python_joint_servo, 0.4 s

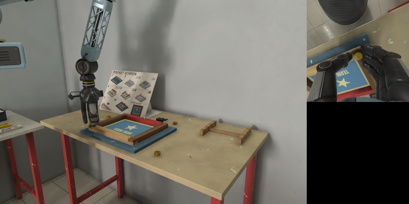R joints 1 59 22 135 55 -21 -128, 432 149 68, 0 2 -100, 9 100 2, 32, tips 0 -28 176, 30 26 178, 0 26 178, -30 26 178. Torso joints 778. Camera 169 -948 433, 48 84 -25, 86 -50 -2
arm.servo_j([0.014, 1.028, 0.376, 2.352, 0.966, -0.366, -2.226])
arm.gripper.move(0.032)
arm.move_thumb(0.000, -0.028, 0.176)
arm.move_index(0.030, 0.026, 0.178)
arm.move_middle(0.000, 0.026, 0.178)
arm.move_ring(-0.030, 0.026, 0.178)
torso.move(0.778)

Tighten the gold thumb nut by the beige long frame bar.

arm.servo_j([0.184, 1.110, 0.552, 2.361, 1.069, -0.546, -1.763])
arm.gripper.move(0.020)
arm.move_thumb(0.000, -0.021, 0.176)
arm.move_index(0.030, 0.021, 0.178)
arm.move_middle(0.000, 0.021, 0.178)
arm.move_ring(-0.030, 0.019, 0.178)
